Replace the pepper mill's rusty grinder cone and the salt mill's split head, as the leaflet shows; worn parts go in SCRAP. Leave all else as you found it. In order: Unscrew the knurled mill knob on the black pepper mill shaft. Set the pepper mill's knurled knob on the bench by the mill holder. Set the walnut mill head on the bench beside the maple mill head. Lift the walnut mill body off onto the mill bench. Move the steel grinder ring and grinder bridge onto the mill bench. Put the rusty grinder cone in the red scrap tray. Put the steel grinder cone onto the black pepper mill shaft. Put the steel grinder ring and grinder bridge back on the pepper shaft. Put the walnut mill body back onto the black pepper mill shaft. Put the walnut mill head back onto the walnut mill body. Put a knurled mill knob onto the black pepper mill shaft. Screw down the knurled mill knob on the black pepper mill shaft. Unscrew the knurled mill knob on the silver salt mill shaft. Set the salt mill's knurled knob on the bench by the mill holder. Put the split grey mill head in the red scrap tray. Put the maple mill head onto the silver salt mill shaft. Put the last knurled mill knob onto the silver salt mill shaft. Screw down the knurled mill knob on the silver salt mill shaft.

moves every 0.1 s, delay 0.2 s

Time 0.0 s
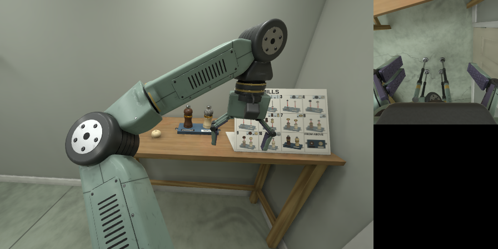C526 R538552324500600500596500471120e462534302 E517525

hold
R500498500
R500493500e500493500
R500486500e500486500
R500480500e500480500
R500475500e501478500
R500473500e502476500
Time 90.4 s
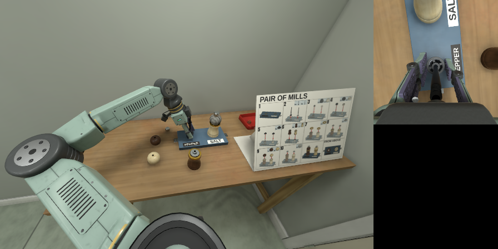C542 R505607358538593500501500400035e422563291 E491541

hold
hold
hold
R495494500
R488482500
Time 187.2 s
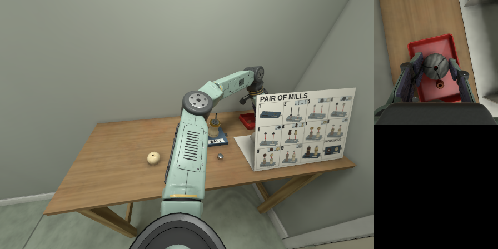C542 R605606391548588499498500400051e507558333 E491541

R500505500
R500502500500499500500
hold
hold
hold
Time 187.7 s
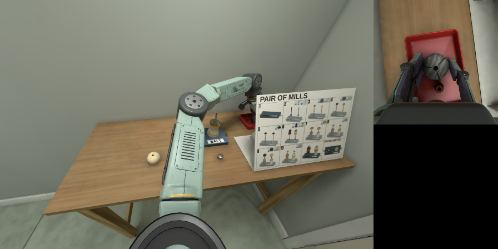C542 R605611391548588502504500400051e505559334 E491541

hold
hold
hold
hold
R499484500
R497469500500500501513
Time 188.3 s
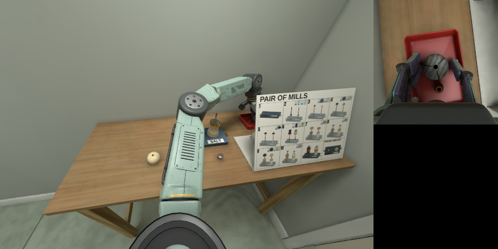C542 R605611391548588502504500400062e505559334 E491541

R485461499500500502500
R471462497500499504500
R459468495500499505500
R453473492500499505500
R450478491499499504500e460484491
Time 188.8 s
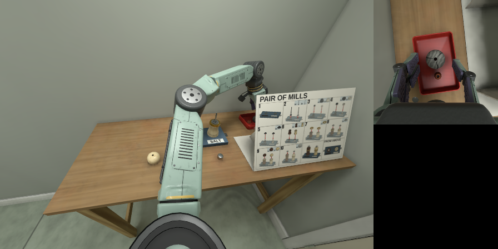C542 R601599391546589502504500400068e502551332 E491541

R448480489499499505500e459492492
R446483487499499505500e458499493
R448485486499500505500e460499490
R448487485499500505500e461502489
R447487483499499505500e461500486
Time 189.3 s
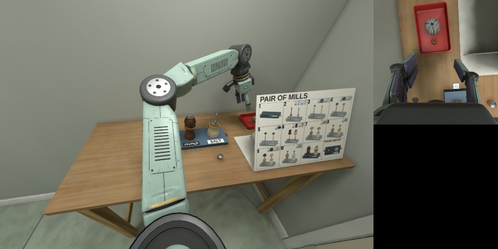C542 R572585385538593503507501400075e480544327 E491541

R446489481498499505500e461498483
R447490480498499505500e463503484
R449492480499499505500e464506483
R448493479499499505500
R449494476498500505500
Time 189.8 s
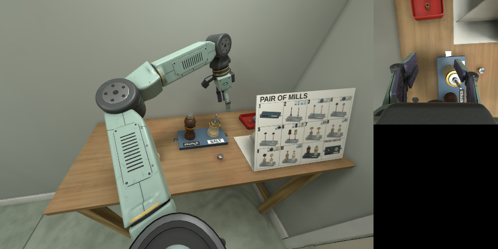C542 R544578376530595503509500400075e459544319 E491541

R449495474498500505500
R449497474499499505500
R449498473499499505500
R451500472498499505500e471502467
R452502471498499505500e472505466
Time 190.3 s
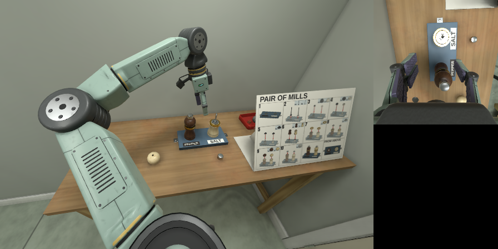C542 R519575365523597503510501401075e439543303 E491541

R452505469499499505500e473503461
R452507467499499505500e475499456
R454511467498499505500
R456515467498499505500
R460520468498499505500
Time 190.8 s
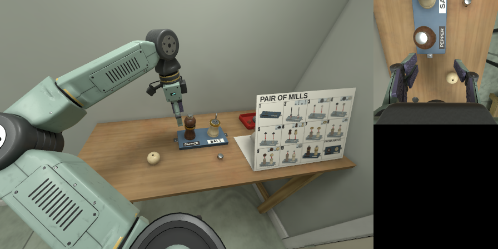C542 R491576347513599503513501401075e424543283 E491541

R462526468499499505500
R468534471499499505500
R475539476498499505500e488521472
R485538485e492520484
R493531493499500503500e495514493
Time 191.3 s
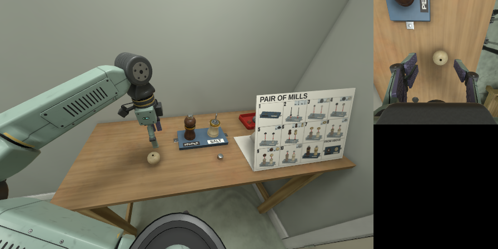C542 R470589331504600501515501401075e414551260 E491541

R498517498
hold
R500500500
hold
R500502500
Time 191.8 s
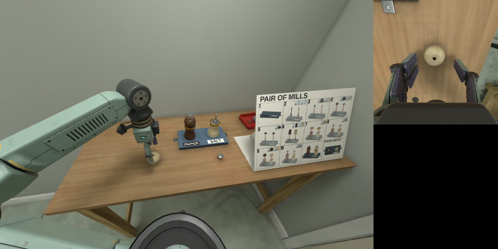C542 R466602326500600500516500401075e412557256 E491541

R499511501
R499520502
R500524502
R500523501
R500517500
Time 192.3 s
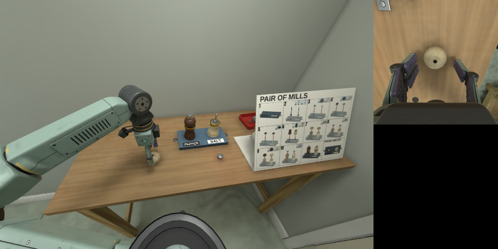C542 R466608327500600500516500401075e411559256 E491541

R500510500
R500504500
hold
hold
R500500500500500500465
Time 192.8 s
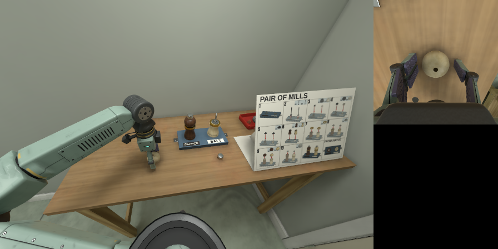C542 R466614327500600500516500401075e410562256 E491541

hold
hold
hold
hold
hold
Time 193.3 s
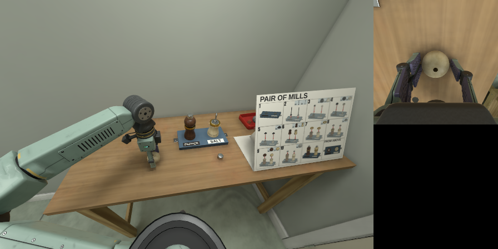C542 R466614327500600500516500401056e410562256 E491541

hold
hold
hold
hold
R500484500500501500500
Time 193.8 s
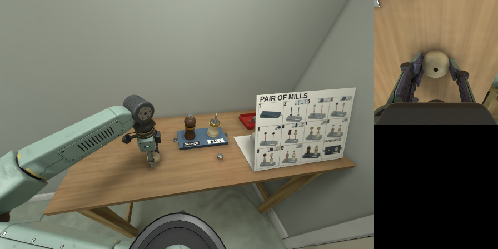C542 R466614327500600500516500401051e410562256 E491541

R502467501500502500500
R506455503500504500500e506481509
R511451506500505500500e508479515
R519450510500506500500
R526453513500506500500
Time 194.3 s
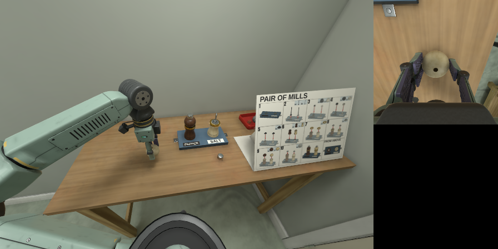C542 R467600328500600500511500401052e412557257 E491541

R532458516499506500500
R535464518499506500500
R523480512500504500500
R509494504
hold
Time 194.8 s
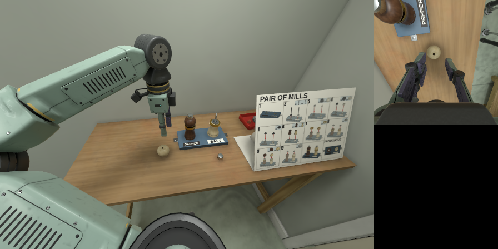C542 R482577335500600500501500400040e421542272 E491541

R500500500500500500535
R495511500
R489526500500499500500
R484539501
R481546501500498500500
